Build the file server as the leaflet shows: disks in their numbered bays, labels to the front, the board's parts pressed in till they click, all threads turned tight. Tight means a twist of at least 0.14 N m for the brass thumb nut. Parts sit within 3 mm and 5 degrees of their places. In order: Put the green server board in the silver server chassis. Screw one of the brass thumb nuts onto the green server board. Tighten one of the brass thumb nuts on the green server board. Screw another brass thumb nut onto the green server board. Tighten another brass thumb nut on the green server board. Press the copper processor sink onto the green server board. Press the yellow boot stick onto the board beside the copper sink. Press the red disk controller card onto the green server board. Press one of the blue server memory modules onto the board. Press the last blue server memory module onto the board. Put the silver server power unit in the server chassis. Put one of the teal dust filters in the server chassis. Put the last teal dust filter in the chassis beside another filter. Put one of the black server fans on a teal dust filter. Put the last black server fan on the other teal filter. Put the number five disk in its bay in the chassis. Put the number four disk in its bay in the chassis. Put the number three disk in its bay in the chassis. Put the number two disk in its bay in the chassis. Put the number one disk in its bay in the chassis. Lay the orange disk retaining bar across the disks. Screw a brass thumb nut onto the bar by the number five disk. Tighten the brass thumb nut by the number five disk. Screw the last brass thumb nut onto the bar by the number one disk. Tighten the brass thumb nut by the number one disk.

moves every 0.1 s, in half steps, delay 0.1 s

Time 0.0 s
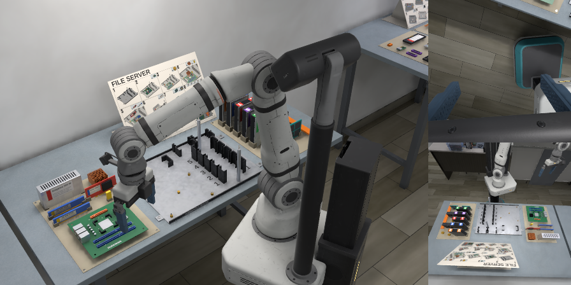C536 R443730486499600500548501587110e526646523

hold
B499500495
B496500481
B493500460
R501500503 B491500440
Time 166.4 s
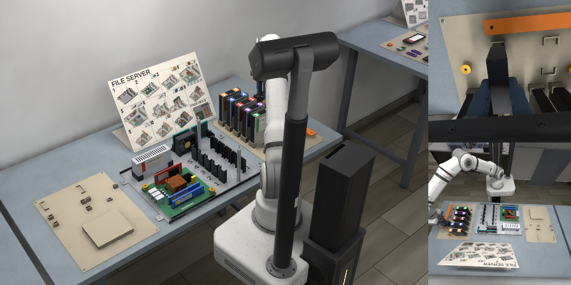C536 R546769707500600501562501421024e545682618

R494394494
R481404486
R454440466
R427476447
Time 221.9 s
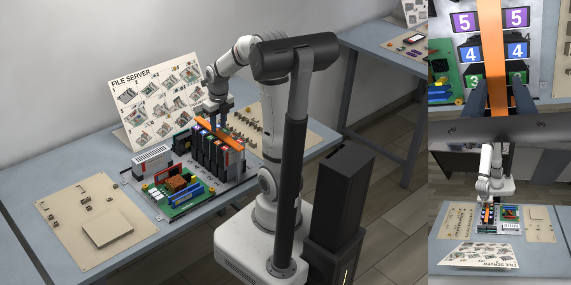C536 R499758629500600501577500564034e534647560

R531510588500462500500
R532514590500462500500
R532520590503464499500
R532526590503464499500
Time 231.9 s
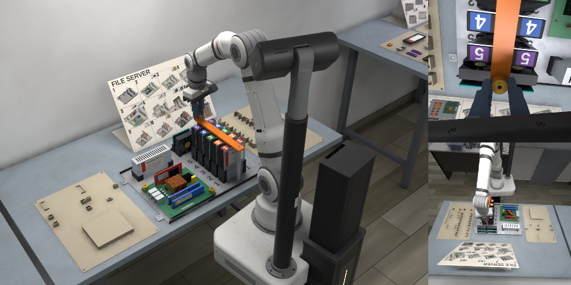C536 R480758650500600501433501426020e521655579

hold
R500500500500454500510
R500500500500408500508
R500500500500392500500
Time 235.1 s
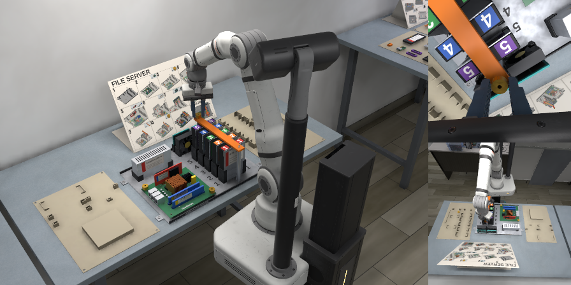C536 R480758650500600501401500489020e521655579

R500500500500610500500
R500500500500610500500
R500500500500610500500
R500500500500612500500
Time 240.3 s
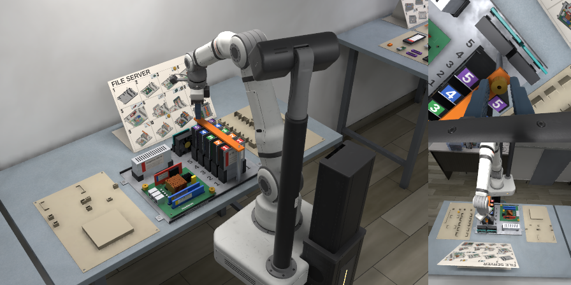C536 R479758650500600501489499599028e521655579

R501498498500390500500
R500500500500390500500
R500500500500390500500
R500500500500390500500
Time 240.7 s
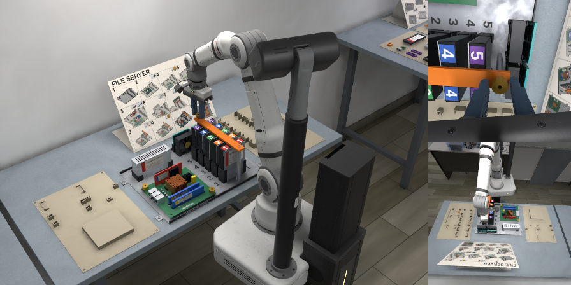C536 R480758650500600501420500560028e521655579

R500500500500390500500
R500500500500404500489
R500500500500480500500
R500498500500562500500
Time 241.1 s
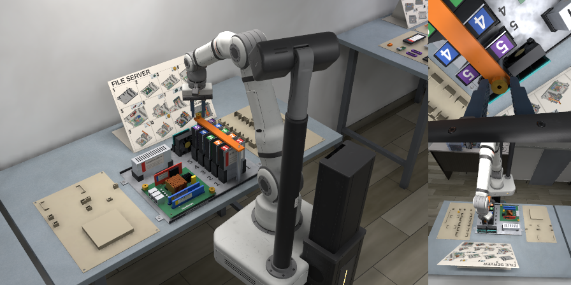C536 R479758650500600501401500487027e520655579

R500498500500602500500
R500498500502610501500
R500498500502610501500
R500498500500610500500
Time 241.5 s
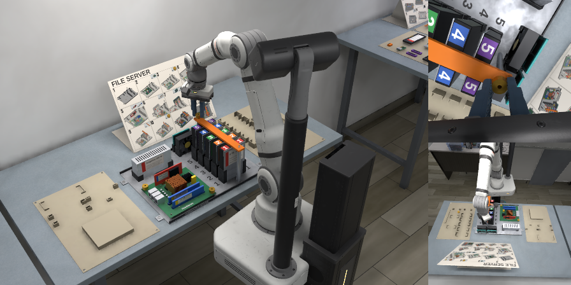C536 R480758650500600501411500545020e521655579

R500498500500612500500
R500498500500612500500
R500498500500610500500
R500498500500610500500
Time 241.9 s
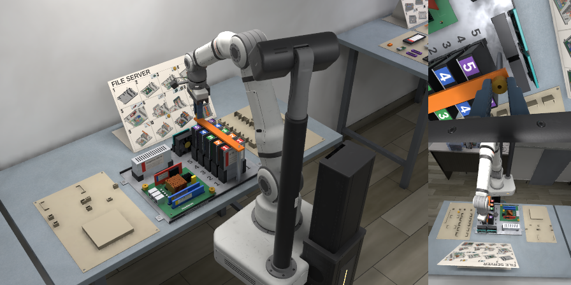C536 R480758650500600501473499596020e521655579

R500498500500610500500
R500498500500610500500
R500498500500610500500
R500498500500610500500
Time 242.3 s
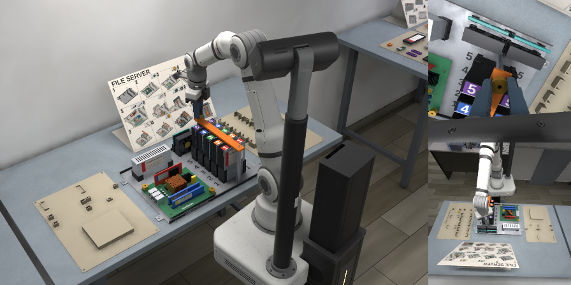C536 R480759650500600501551500586020e521655579

R500498500500610500500
R500498500500610500500
R500498500500612500500
R500498500500612500500
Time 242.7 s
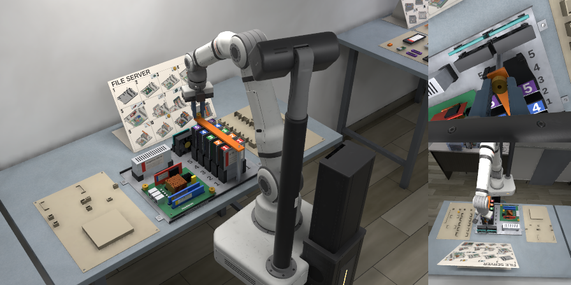C536 R480759650500600500598500521020e521655579

R500498500500610500500
R500498500500610500500
R500498500500610500500
R500498500501610498500
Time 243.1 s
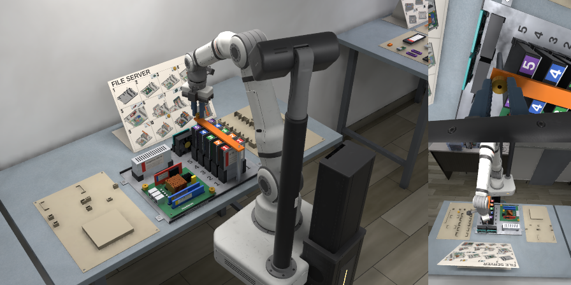C536 R479759650500600501582501443020e521655579

R500498500501610498500
R500498500500610500500
R500498500500610500500
R500498500500610500500
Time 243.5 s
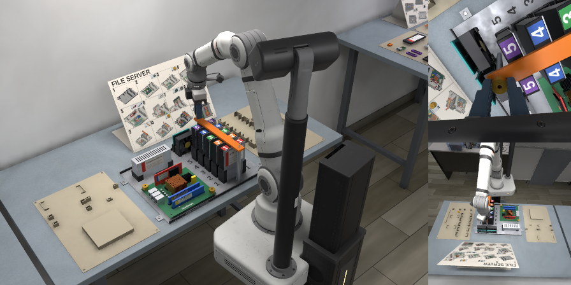C536 R479759650500600501515501401020e521655579

R500498500500610500500
R500498500500604500500
R500498500500566500500
hold
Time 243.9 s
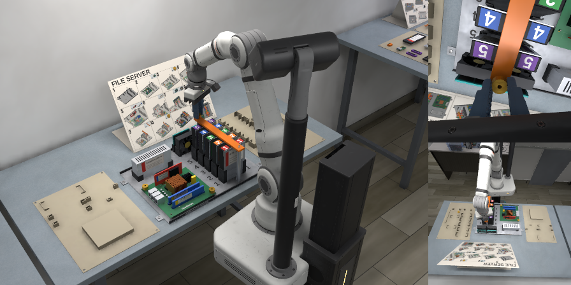C536 R479759650500600500439500421020e521655579

hold
R500498500500500500500
hold
R500498500500492500508
R500498500500454500500
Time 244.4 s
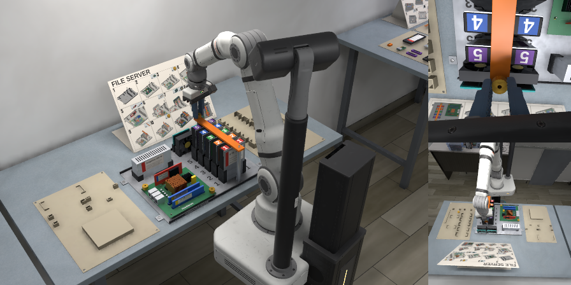C536 R479759650500600500431500427020e521655579

R500498500500412500500
R500498500500392500500
R501498498500390500500
R501500498500390500500
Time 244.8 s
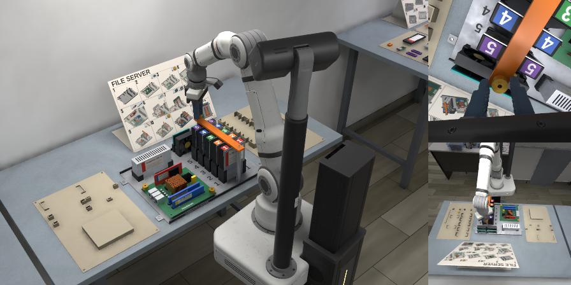C536 R479758650500600501478501402028e520655579

R500500500500388500500
R500500500500388500500
R502500501500388500500
R502500501500388500500
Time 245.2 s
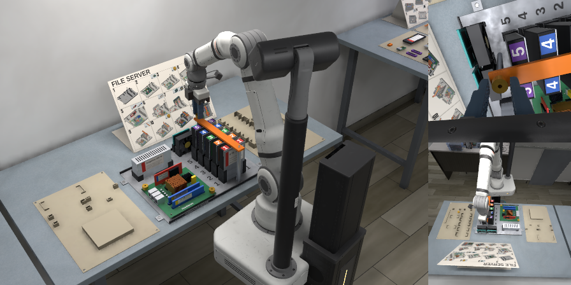C536 R479758650500600501557501418028e521655579

R500500500500390500500
R500500500500390500500
R500500500500388500500
R500498500498388499500
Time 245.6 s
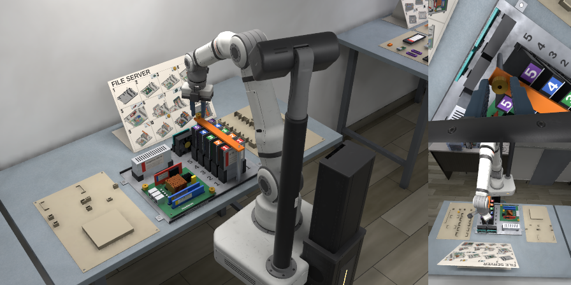C536 R480758650500600501599500486028e521655579

R500498500498388499500
R500500500500390500500
R501500498500390500500
R501500498500388500500
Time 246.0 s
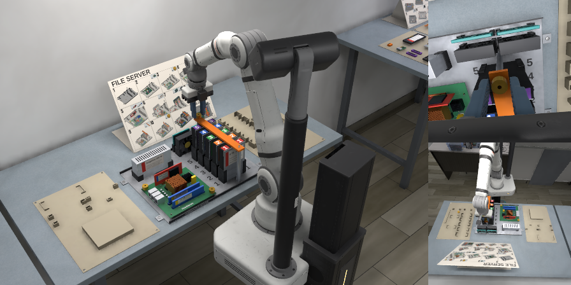C536 R480758650500600501577500563028e521655579

R500500500500388500500
R500500500500388500500
R500498500500396500500
R500498500500434500500
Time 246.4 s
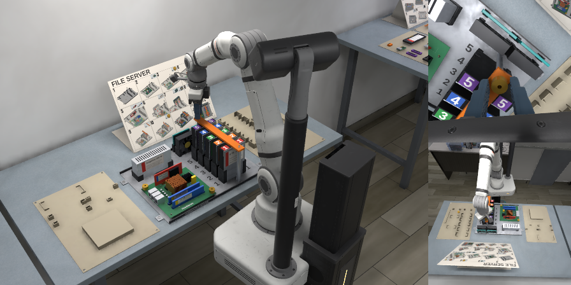C536 R480758650500600501506499600028e521655579

hold
hold
R500500500
R500500500500506500472
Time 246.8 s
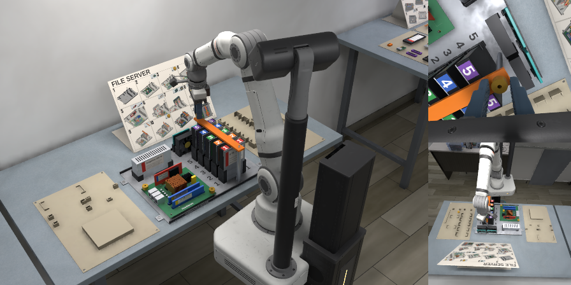C536 R480758650500600501477499597028e521655579

R500500500500536500500
R500500500500570500500
R500500500500588500500
R500500500500590500500
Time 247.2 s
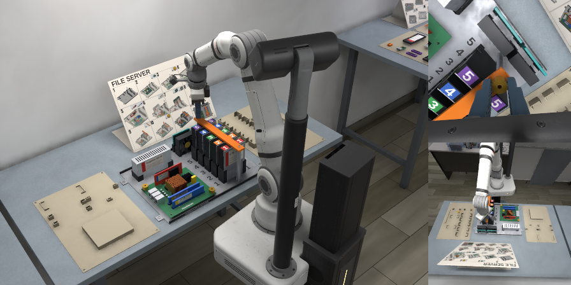C536 R479758650500600501503499600020e521655579

R500500500500590500500
R500500500500590500500
R500500500500590500500
R500500500500590500500
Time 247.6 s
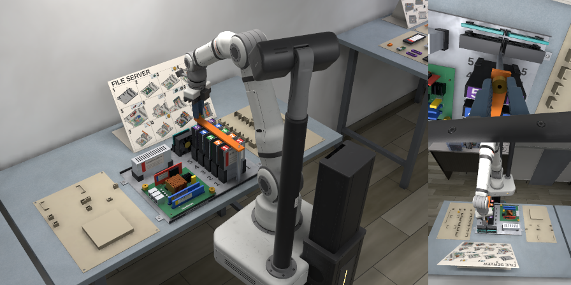C536 R480758650500600500564500577019e521655579

R500500500500590500500
R500500500500588500500
R500500500500580500500
R500500500500572500500
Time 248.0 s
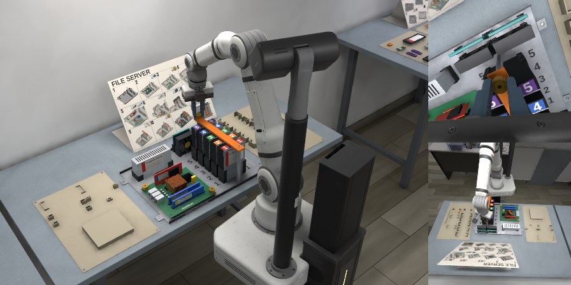C536 R480758650500600501598500521019e521655579

R500500500501566498500
R500500500501566498500
R500500500500566500500
R500500500500566500500
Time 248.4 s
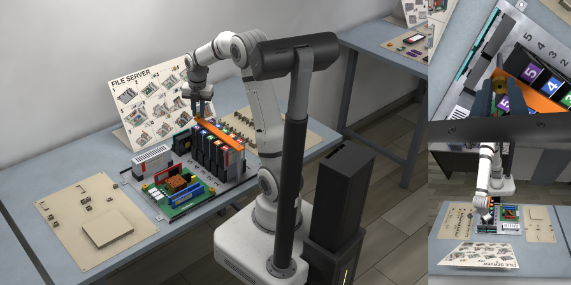C536 R480758650500600501595501470019e521655579

R500500500500566500500
R500500500500566500500
R500500500500568500500
R500500500500478500500
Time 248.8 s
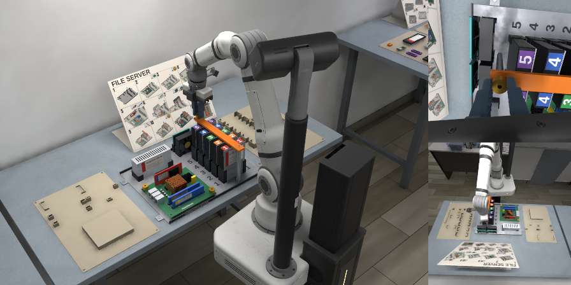C536 R480758650500600501570501429019e521655579

hold
hold
hold
hold
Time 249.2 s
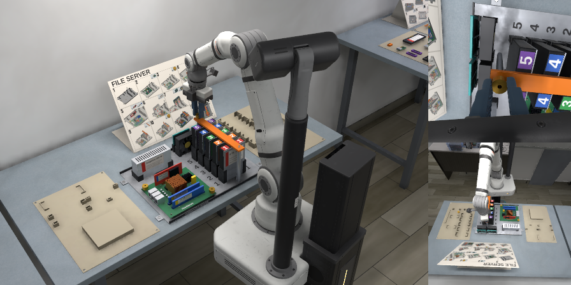C536 R480758650500600501576501436019e521655579

R500500500500508500500
R500500500500516500500
R500500500500514500500
hold
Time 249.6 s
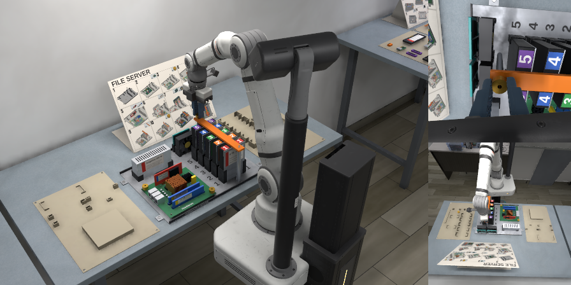C536 R480758650500600501573501431019e521655579

hold
R500500500500502500510
R500500500500502500509
hold
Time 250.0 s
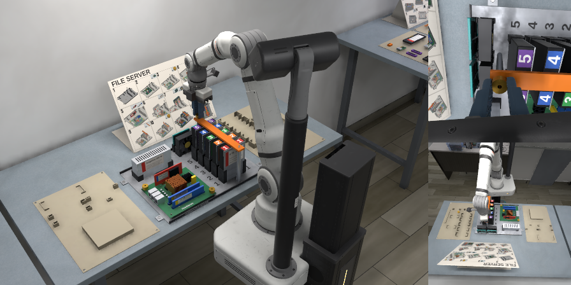C536 R480758650500600501572501430024e521655579

hold
R502496501500500500505
R506478502
R518464504500494500500
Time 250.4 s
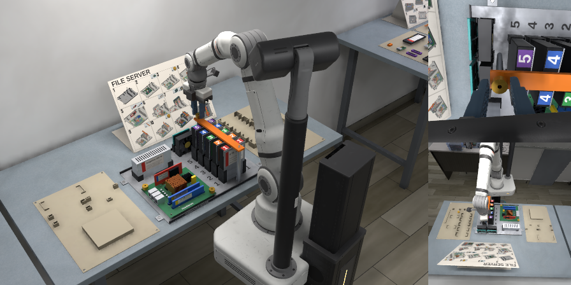C536 R480758650500600501572501430028e521655579

R547478511500474500500
R578504519500450500500
R593526524500436500500
R596536522500432500500
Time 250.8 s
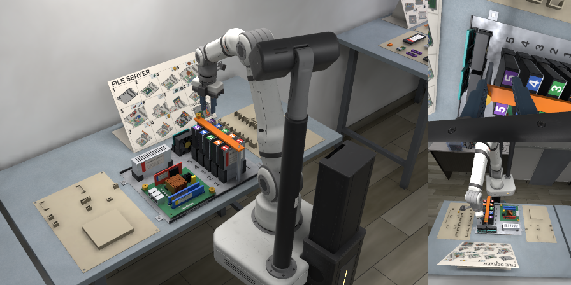C536 R492755653500600501587501450034e525653577

R598542523500432500500
R599546525500432500500
R601546526501432498500
R601546526501432498500
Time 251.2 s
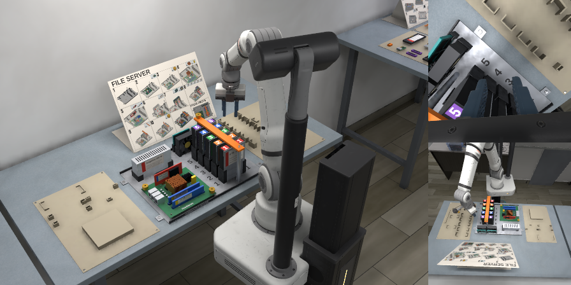C536 R513765658499600500600501499034e532654582

R600546523500434500500
R600548523500434500500
R599546525503432499500
R599546525503432499500
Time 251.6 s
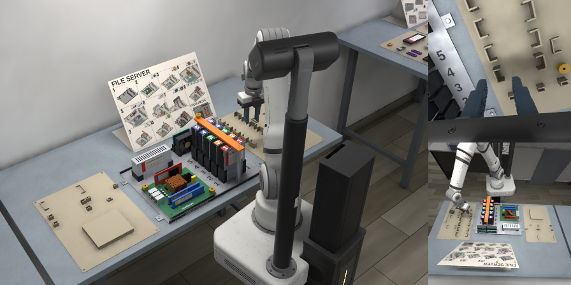C536 R535775663499600500589501546034e539658589

R599546525501434498500
R597544525501436498500
R583538522501444498500
R564530516500456500500
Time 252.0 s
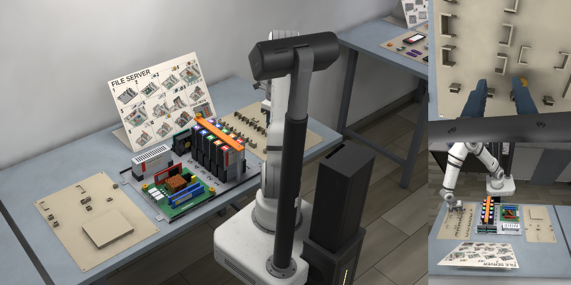C536 R556785668500600500557500582034e548663598

R541518511500470500500
R523510505501484498500
R510504501503494499500
hold
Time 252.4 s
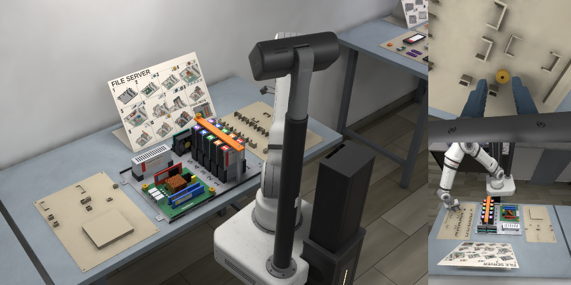C536 R564788670500600500540500591034e553667602

R500498500500500500500
hold
hold
R504520501
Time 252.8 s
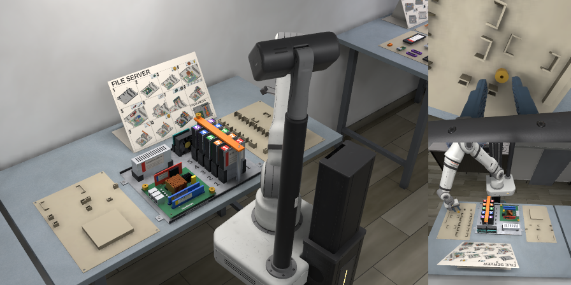C536 R564788670500600501540499592034e553667602

R507538504
R505544504
R502536501
R501522498
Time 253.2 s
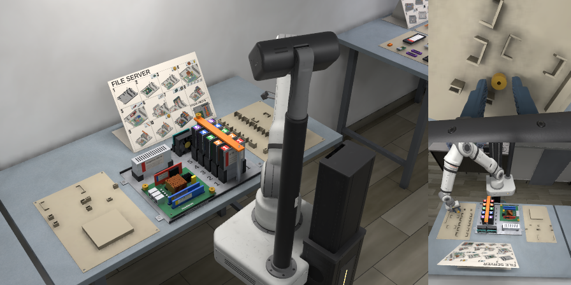C536 R565796671500600501540499592034e554670605

R500510500500500500466
R500504500
hold
hold
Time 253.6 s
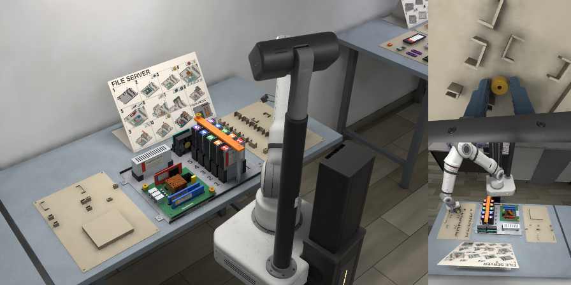C536 R565798671500600501540499592024e555672607

R500500500
hold
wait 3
R500478500
R497454495500498500500
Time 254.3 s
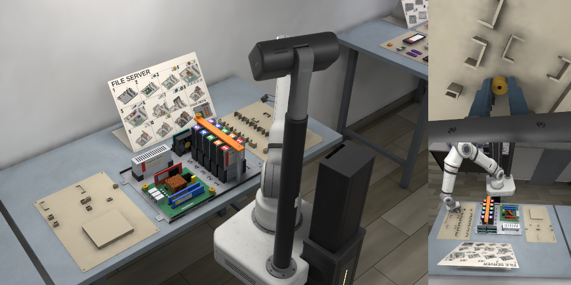C536 R565798671500600500540500592020e555672607

R484438478500480500500
R468438454500460500500
R457444438500444500500
R450450425500436500500
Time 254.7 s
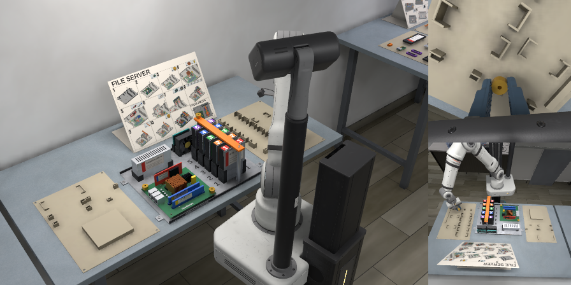C536 R561785664500600501521499598020e552664598

R445452422500432500500
R443452421500430500500
R445454422498430499500
R447454422497430501500
